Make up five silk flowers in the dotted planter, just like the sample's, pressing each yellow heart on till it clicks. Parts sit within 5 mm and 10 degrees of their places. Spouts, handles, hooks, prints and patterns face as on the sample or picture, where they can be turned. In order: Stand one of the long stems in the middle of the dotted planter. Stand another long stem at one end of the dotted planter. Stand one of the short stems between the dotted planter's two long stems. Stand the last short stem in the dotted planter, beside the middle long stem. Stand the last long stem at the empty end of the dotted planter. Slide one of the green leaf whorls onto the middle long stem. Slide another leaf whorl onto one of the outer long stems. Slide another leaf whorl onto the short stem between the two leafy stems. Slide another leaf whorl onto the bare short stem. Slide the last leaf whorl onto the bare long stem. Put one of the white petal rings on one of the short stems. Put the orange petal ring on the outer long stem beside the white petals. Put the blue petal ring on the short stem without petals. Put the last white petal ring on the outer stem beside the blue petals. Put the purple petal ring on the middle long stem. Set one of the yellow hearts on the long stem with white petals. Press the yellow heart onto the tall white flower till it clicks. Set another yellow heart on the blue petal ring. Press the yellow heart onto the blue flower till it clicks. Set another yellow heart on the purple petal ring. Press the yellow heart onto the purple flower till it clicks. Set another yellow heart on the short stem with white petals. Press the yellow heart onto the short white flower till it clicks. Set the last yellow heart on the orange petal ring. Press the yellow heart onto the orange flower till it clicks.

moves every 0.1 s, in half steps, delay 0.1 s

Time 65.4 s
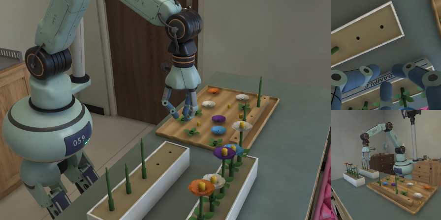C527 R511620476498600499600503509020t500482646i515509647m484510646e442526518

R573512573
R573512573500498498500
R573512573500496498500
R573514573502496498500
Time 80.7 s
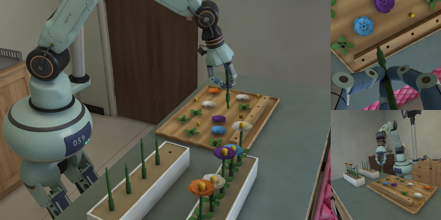C527 R547623529529596504595471511005t500490646i509505646m490505646e450527536

R421502423
R423504425498500504500
R423504423498500506500
R423504423
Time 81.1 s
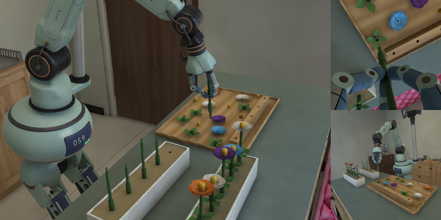C527 R529623512527596503596473511005t500490646i509505646m490505646e439521531

R423506425500500504500
R421508425500500506500
R425510425
R429514429498502504500
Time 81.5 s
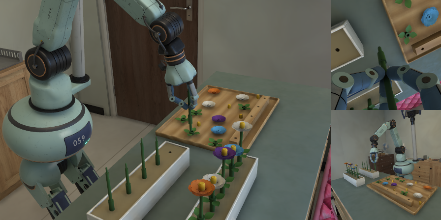C527 R512624496524597504596476511005t500490646i509505646m490505646e432518527

R443516443
R459516461i496499499m505498498
R478512478
R494504492500500502500
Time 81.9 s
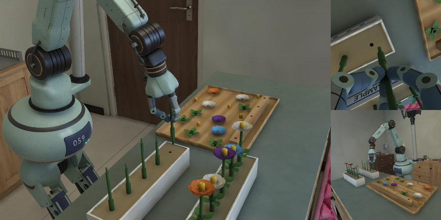C527 R499628483523597503597477511005t500490646i509505646m491505646e428517524

R500500500
hold
hold
hold
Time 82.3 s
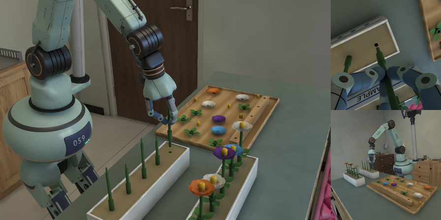C527 R498628482522598503597478511005t500490646i509505647m491505646e428517524

R500508500498500500500
R498516500
R500518500
R500516498
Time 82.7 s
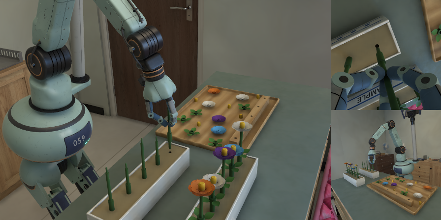C527 R498631482522598502597478511005t500490646i509505647m491505646e429518523

R500510500
hold
hold
hold
R500502500
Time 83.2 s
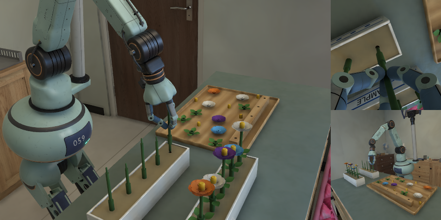C527 R498632482522598502597478511005t500490646i509505647m491505646e430518523

R500504500
R500512500i496498497m505498497
R500518500
R500526500
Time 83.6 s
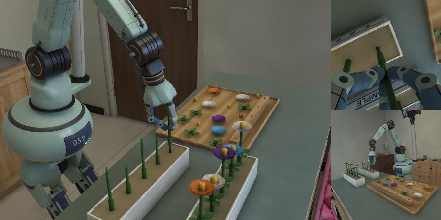C527 R498634482522598502597478511005t500490646i509505646m491505646e430519522

R500528500
R500526500
R500520500
R500510500
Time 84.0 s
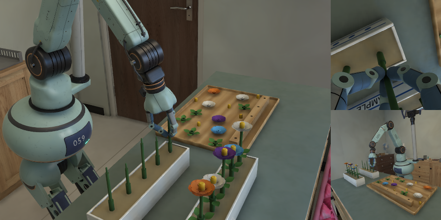C527 R498640482522598502597478511005t500490646i509505646m491505646e433520520

hold
R500500500
hold
Rt500502499i497498499m503499498
R500502500t500501500i499499500m501500500
Rt500499500i501501500m499500500
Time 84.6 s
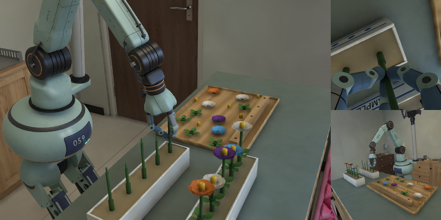C527 R498640482522598502597478511005t500490646i509505646m491506646e434521520

Rt500496500i503502500m497501500
R500496500t500494500i504503500m496502500
R500476500i504502500
R502458504t500497500m497502500
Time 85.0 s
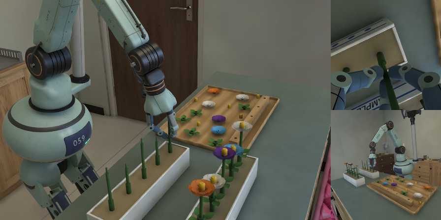C527 R498640482522598502597478511011t500486646i511507646m489507646e433521520

R514472530498504502500t500498500i502501500
R529502560496508504500t500494501i506503501m494503501
R539526575494512506500t500486501i513507501m487507501
R541538583492516506500i512507500
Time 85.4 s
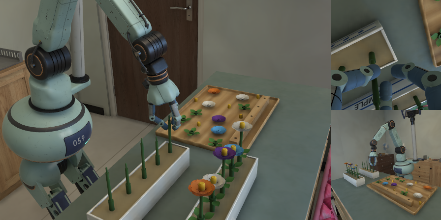C527 R501636488520598500598480508019t500482646i515509646m485509646e432519524

R539546585490518506500
R539546581492518508500
R539548581492518506500
R539550579490518506500
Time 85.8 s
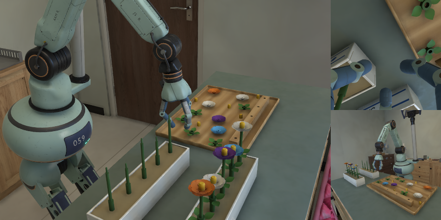C527 R510645506514599491599485497045t500470647i526515646m474515647e441522530

R537550578490518506500
R533550572492516504500
R527546556494512502500
R516538536496508500500
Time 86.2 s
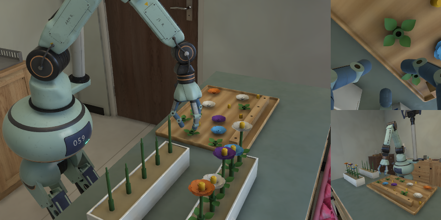C527 R517656523508598482598489486046t500469647i527516646m473515647e454530537

R508520518
R502506506
hold
hold
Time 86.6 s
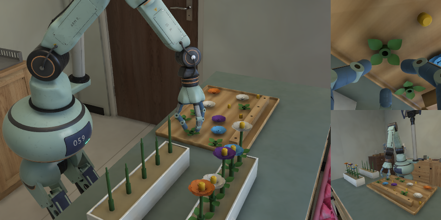C527 R520661528507598480598489482046t500469647i527516646m473515647e459534540

R498504502
R496510506502500502500
R496522506
R498532502
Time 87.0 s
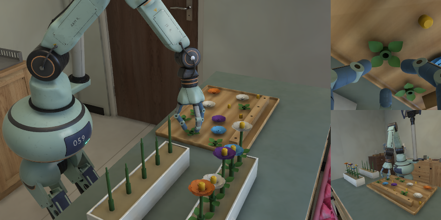C527 R519662529507598481598490482046t500469647i527516646m473515647e459534540

R500532500
R500524500
R500512500
Rt500499500
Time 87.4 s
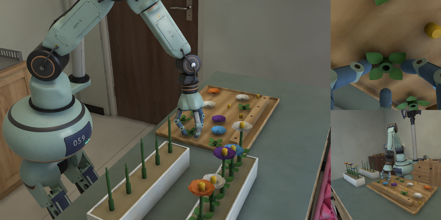C527 R519668529506598481598490482045t500470647i527516646m473515647e462538540

Rt500505500i496498500m505498500
hold
Rm505497500
Rt500503500i497497500
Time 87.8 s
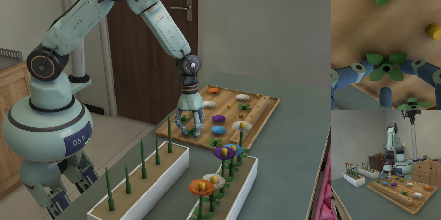C527 R519668529506598481598490482040t500473646i525515646m476514647e462538540

Rt500501500i499499500m502499499
Rt500503499i497497499m504498498
R500490498
R500466498t500504499i496497499m503498499
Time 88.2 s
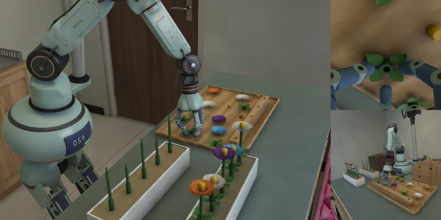C527 R519668529506598481598490482034t500475646i523514646m480512646e462538540

R496436492500496500500i497497499
R490412480500490500500
R484404464500486500500
R477408452500482500500
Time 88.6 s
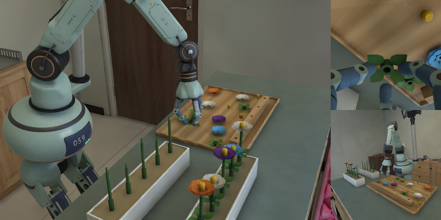C527 R518653526508598481599490487031t500476646i522514646m483510645e455530539

R473416442500480502500
R469422434500480502500
R467428428500480502500
R465434422500478500500
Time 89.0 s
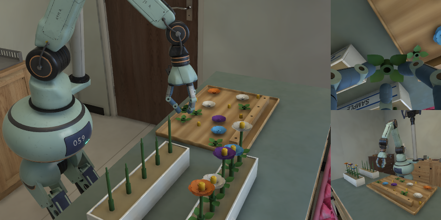C527 R512635513510598483599490502031t500476646i522514646m483510645e440520535

R463440418500478500500
R459442415500480502500
R459448415500480502500
R459454413498478500500
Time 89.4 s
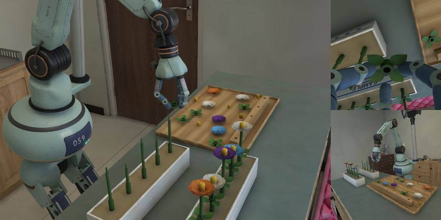C527 R503621495512598486598490518031t500476646i522514646m483510645e428515532

R459460411498478500500
R457464409498480500500
R457470405498480500500
R455478403498480500500
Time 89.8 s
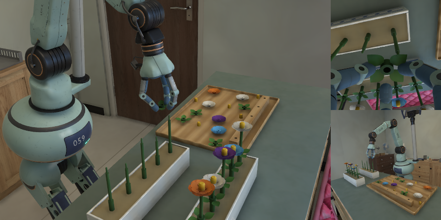C527 R494613475515598488594490533031t500476646i522514646m483510645e422514530

R457490405498480500500
R457504407498480500500
R465522422498484500500
R477536450498490500500
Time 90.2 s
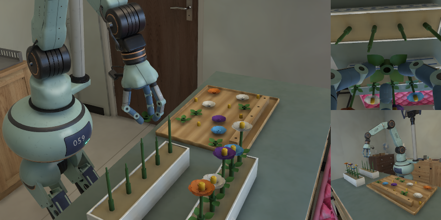C527 R485612454518598490588489547031t500476646i522514646m483510645e422515523

R490534476
R496518494
hold
hold
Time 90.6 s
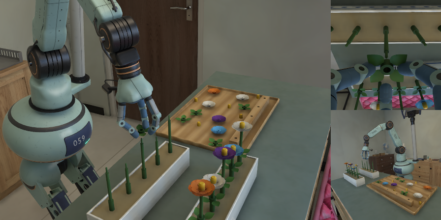C527 R483617449518598490586489550031t500476646i522514646m483510645e424518518

R500500500
R500504498500498502500
R500512498504498502500
R500524498506498502500
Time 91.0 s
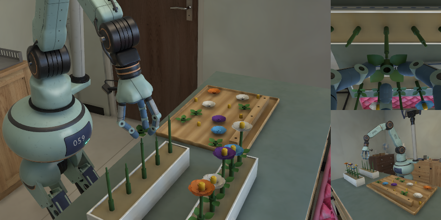C527 R483618449517598490586490550031t500476646i522514646m483510645e424518517

R500532500
R500526500
Ri497496498m501500500
R500502500
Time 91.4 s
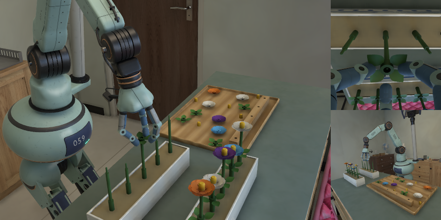C527 R483623449516598493586490551031t500476646i522514646m483510645e426520515

hold
hold
R500502502
R500504502
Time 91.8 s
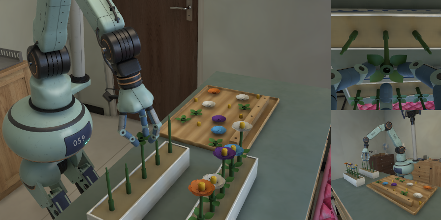C527 R483623449516598493586489550030t500476646i522514646m483510645e426520514

R500512500
R500524500
R500546500
R500564500
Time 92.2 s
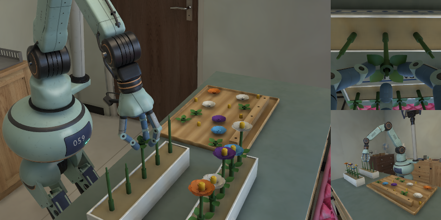C527 R483627449517598492586489550030t500476646i522514646m483510645e427520514

R500570500i499496499
R500568500
R500556500
R500538500
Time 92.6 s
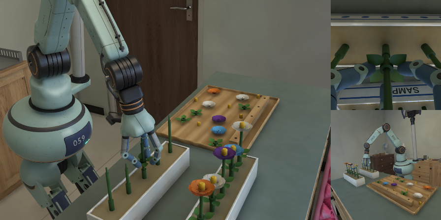C527 R483643449516598493586489550031t500476646i522513646m483510645e432525508

R498518500
hold
hold
hold
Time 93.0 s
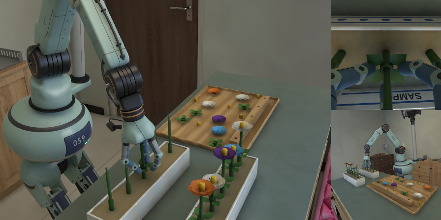C527 R482646449517598493586489551031t500476646i523513646m483510645e433527506

Ri498498499
R500502500t500501500i499499500
Rt500499500i501500500m499501500
R500494500t500496500i503501500m497502500
R500472500t500494500i505502500m495503500
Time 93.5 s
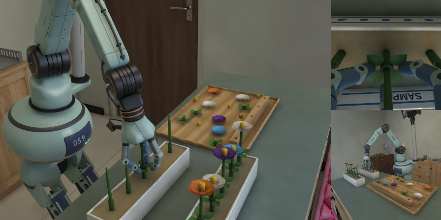C527 R482646449517598492586489551031t500475646i523514646m483510645e433527506

R500446500t500494500i506503500m492504501
R500420500m493504501
R500404500t500499500i500500501
R500396500m497501501
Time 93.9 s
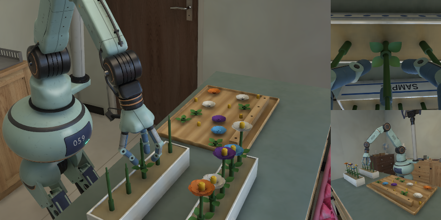C527 R482635449517598492586489551045t500469646i528517646m477514645e429523511

R504400504
R522422530500502502500i499499500
R543448557502504502500
R555476575502504502500
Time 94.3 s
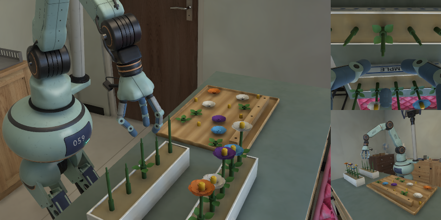C527 R484614452516598492586490550046t500469646i527516647m474515646e424517519

R561496583504504504500
R563508585504506504500
R563512583504508504500
R561518583504506504500
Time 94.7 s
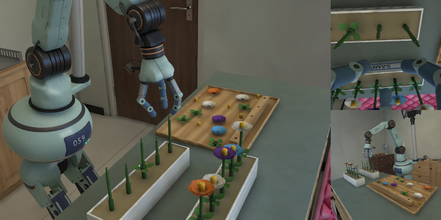C527 R497612470513599493588492546046t500469646i527516647m474515646e426516524

R561524583504506504500
R561530583504508504500
R559534581504508504500
R557540579504506504500
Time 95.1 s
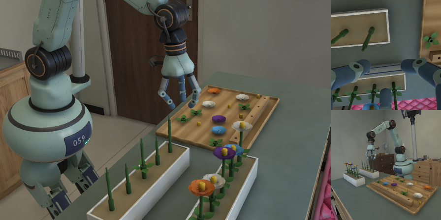C527 R510617488509599494591494541046t500469646i527516647m474515646e434519527

R555548575504506504500
R553554571504506504500
R551562567504506504500
R545574559504508504500
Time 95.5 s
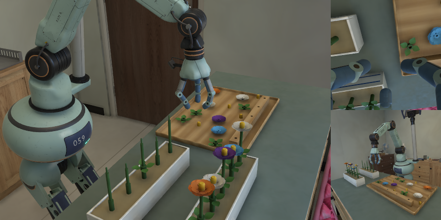C527 R522627505505600496593497536046t500469646i527516647m474515646e445525529

R539580551504508504500
R531588542504506504500
R522590530504506504500
R512580516
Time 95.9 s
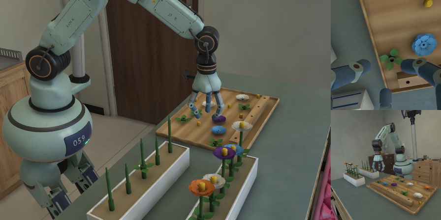C527 R531645516501600499595500531046t500469646i527516647m474515646e458535531

R506562508
R500532502
hold
hold
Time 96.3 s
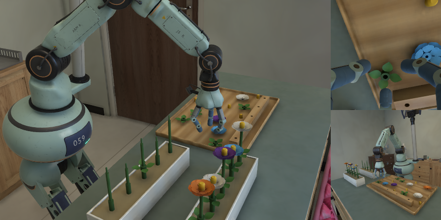C527 R532658519500600500596500529046t500469646i527516647m474515646e465542531

hold
R500520498500502500500
R502540498
R502538498
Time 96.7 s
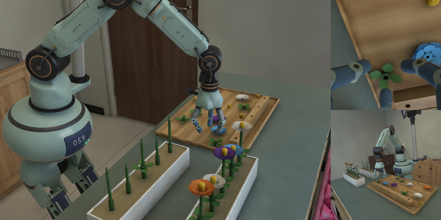C527 R532660519500600500596500529046t500469646i527516647m474515646e465543530

R500528500
R500518500
R500514502
R496508504m499501500
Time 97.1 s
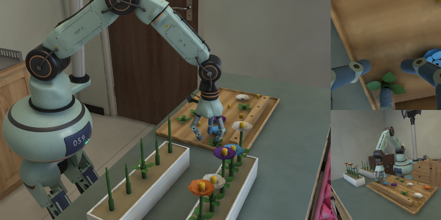C527 R532666519500600500596500529046t500469646i527516647m474515646e468546530

R492506510
R488506516m499501501
R484506520m499502502
R480506522
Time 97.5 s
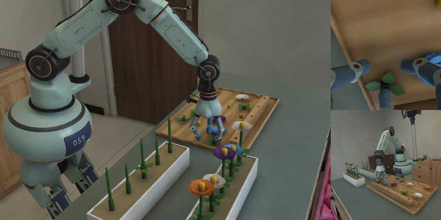C527 R531666520501600499596500529046t500469646i527516647m473515645e467545531

R478506524
R478506526
R480506524
R484506520m501501502
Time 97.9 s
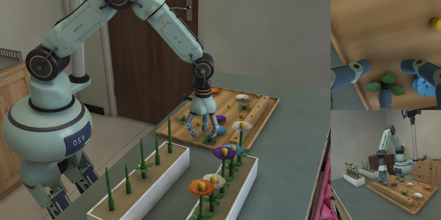C527 R527666525501600499596499528047t500469646i527516647m472515646e466542533

R486506516
hold
Rm501502501
hold
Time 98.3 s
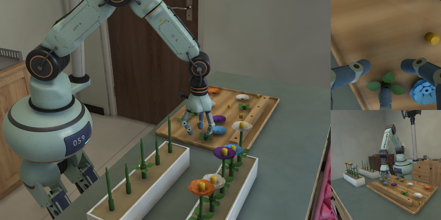C527 R525666528501600499596499529046t500469646i527516647m474515647e464541534

hold
Rm498502501
hold
R500498500502496502500
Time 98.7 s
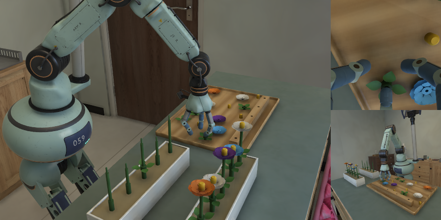C527 R525666528501600499596500529045t500469646i527516647m475515646e464541534

R502480498502492500500m497503502
R508472494500484496500m498501501
R512478492498472490500m500499499
R516490490496466488500
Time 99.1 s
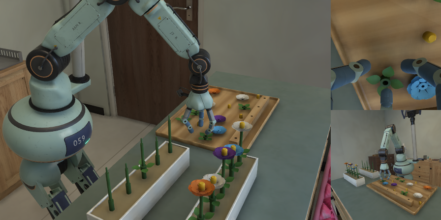C527 R525663528502600499594498535047t500469646i527516647m472517648e463539534

R518494488496466488500
R518498488494464490500
R516500488494464490500
R516502488494466488500
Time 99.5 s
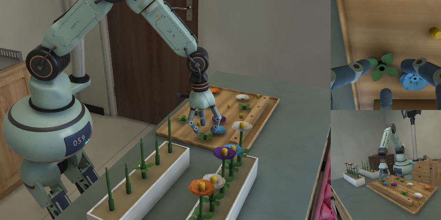C527 R529661525511599498581493559046t500469646i527516647m473516647e461538534

R518502488492468488500
R514502490492476492500
R506502496496488496500
hold
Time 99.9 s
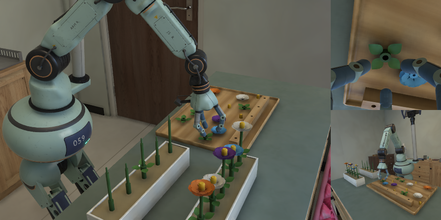C527 R533662523519598496564491576047t500469646i527516647m473516647e461538533

hold
R500504502502502500500
R500510502
R498522500500502500500
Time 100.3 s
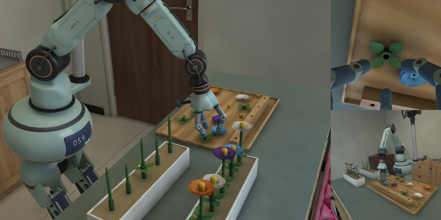C527 R533662523520598497563490577047t500469646i527516647m473516647e461538533

R498532500
R500530500
R500522500
R500512500
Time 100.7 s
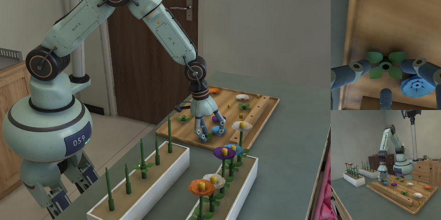C527 R533668523519598496564490576047t500469646i527516647m473516647e464541532

Rt500504500i496498500m504497500
hold
Rm504497500
Rt500504500i497497500m504498500
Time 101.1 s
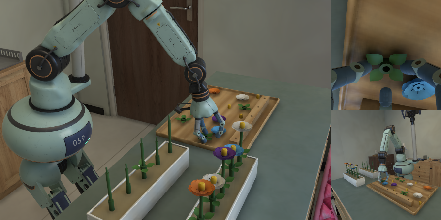C527 R533668523519598496564490576041t500471646i525515646m476514647e464541532

Ri497498500
Rt500504500
Rt500501500i497498499m503498499
Rt500502499m503498498
